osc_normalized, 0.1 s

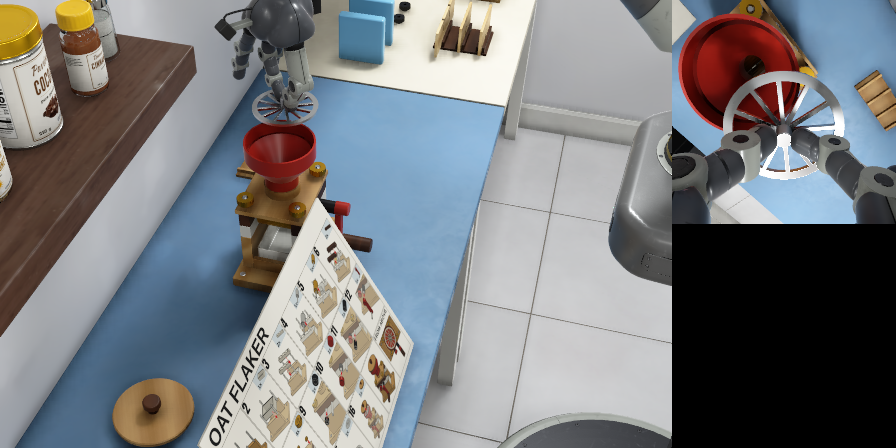R 682 20 292, -1 2 -100, 80 -60 -2, 9, tips 0 -17 176, 30 99 175, 0 15 178, -30 99 175. Base. Camera 159 1089 1098, 28 -68 -67, -93 -38 -1

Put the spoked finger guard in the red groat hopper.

[-0.021, 0.093, -0.014, -0.015, -0.005, -0.131, 1.00, 0.000, 0.000, 0.000, 0.000, 0.000, 0.000, 0.000, 0.000, 0.000, 0.000, 0.000, 0.000, 0.000, 0.000, 0.000]
